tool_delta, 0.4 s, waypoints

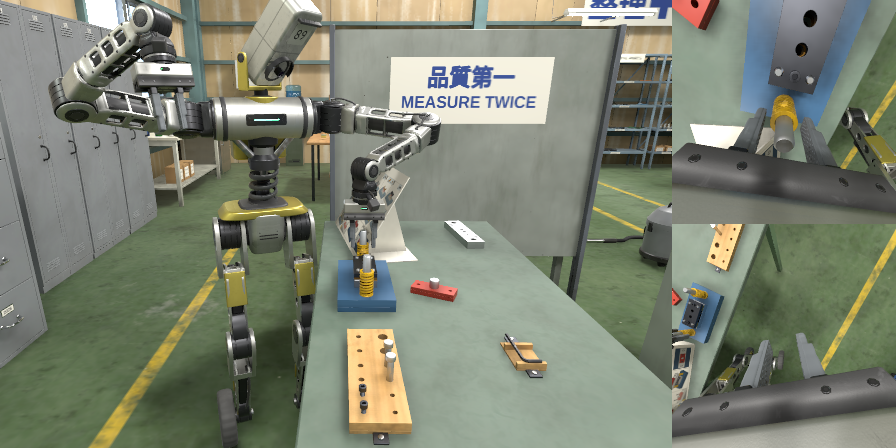R -338 70 907, 18 96 -24, -80 0 -60, 32. L 77 413 1134, 0 100 0, -100 0 0, 46. Base. Camera 509, 0 30 95, 100 0 0

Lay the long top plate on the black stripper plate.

R500500500 L498493439500500500536 B500500500
